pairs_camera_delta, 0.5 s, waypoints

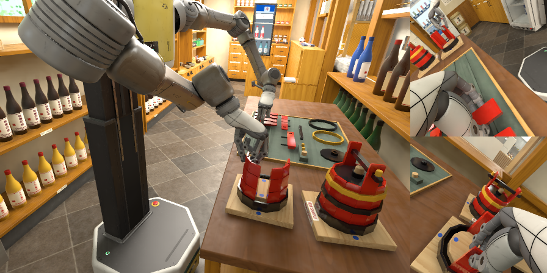R 120 60 663, -3 90 43, 95 15 -27, 5, tips 17 39 134, 26 60 136, 7 61 135, -12 47 60. L 282 -79 1209, -4 90 43, 29 -40 87, 26, tips 15 -30 134, 25 -72 135, 7 -71 135, -11 -44 66. Base. Camera 1267, 4 -90 -43

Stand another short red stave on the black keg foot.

R: position x=+0 y=+1 z=+0 grip=+3 thumb thumb_x=+0 thumb_y=-2 thumb_z=+0 index index_x=+0 index_y=+2 index_z=+0 middle middle_x=+0 middle_y=+1 middle_z=+0 ring ring_x=+0 ring_y=+0 ring_z=+0 | L: position x=+2 y=-45 z=-36 rotation rx=-2.6 ry=+2.6 rz=-2.4 grip=-15 thumb thumb_x=+1 thumb_y=-17 thumb_z=-4 index index_x=-1 index_y=+9 index_z=-2 middle middle_x=+0 middle_y=+9 middle_z=-3 ring ring_x=+0 ring_y=-1 ring_z=-5 | base forward=+0 left=+0 turn_left=+0.0
